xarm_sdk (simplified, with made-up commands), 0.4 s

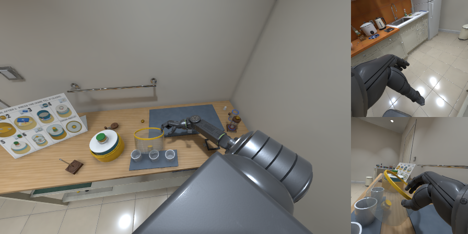R 469 -262 137, 14 75 -65, 80 30 52, 23, tips 12 21 104, 20 57 105, 5 57 105, -8 34 55, -18 33 50. L 340 360 312, 36 20 -91, 59 -81 5, 81, tips 13 10 103, 18 -89 104, 3 -90 105, -11 -90 102, -24 -88 86. Base. Head -40 49. Camera 113 -51 749, 50 -43 -75, -64 -77 0
right.set_servo_cartesian([468.7, -262.1, 137.0, 141.1, -33.9, 135.0])
right.set_gripper_position(247)
right.move_thumb(12.4, 21.2, 104.3)
right.move_index(19.7, 57.2, 105.3)
right.move_middle(5.0, 57.2, 104.8)
right.move_ring(-7.9, 33.5, 55.0)
right.move_little(-18.1, 33.1, 50.2)
left.set_servo_cartesian([340.3, 360.1, 311.6, 176.7, -24.4, 37.3])
left.set_gripper_position(850)
left.move_thumb(12.7, 10.4, 103.3)
left.move_index(17.7, -89.0, 104.3)
left.move_middle(3.3, -89.5, 105.3)
left.move_ring(-10.5, -90.1, 102.1)
left.move_little(-23.6, -87.9, 85.7)
base.move(0.0, 0.0, 0.0)
head.move(-40.0, 48.6)

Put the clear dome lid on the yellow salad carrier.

right.set_servo_cartesian([465.7, -255.5, 125.7, 141.2, -33.9, 134.8])
right.set_gripper_position(110)
right.move_thumb(12.5, 28.0, 104.4)
right.move_index(19.7, 49.0, 105.4)
right.move_middle(5.0, 50.7, 104.8)
right.move_ring(-8.0, 33.4, 54.7)
right.move_little(-18.0, 33.1, 50.3)
left.set_servo_cartesian([340.2, 360.1, 311.6, 176.7, -24.4, 37.3])
left.move_thumb(12.6, 10.3, 103.3)
